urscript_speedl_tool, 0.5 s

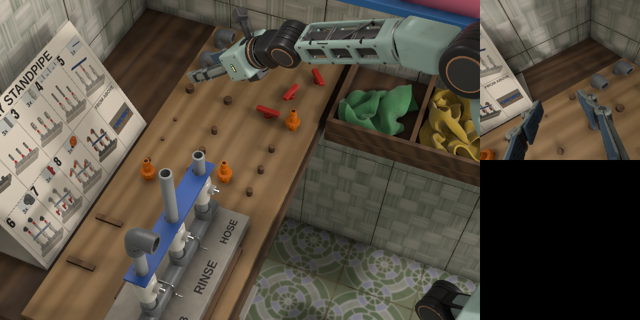R -74 988 1055, -58 65 48, 64 0 77, 65. Base. Camera 1156, 0 78 63, 100 0 0

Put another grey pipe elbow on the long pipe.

speedl(in_tool([-0.002, 0.162, 0.174, -0.10, -0.11, 0.08]), a=5)
rq_move(135)
set_base([0.000, 0.000, 0.000])
